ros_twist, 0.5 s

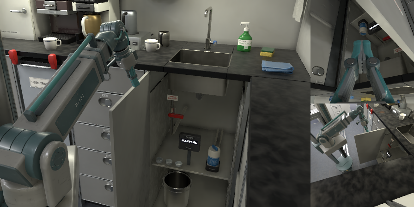R 380 429 1098, 36 14 -92, -40 92 -1, 0. Base. Camera 224 -635 1497, 20 89 -41, 98 -21 1

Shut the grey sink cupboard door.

twist: {linear: {x: -0.114, y: 0.045, z: -0.104}, angular: {x: 0.02, y: -0.03, z: -0.66}}
gripper: {position: 0.000}
cmd_vel: {linear: {x: 0.000, y: 0.000}, angular: {z: 0.000}}
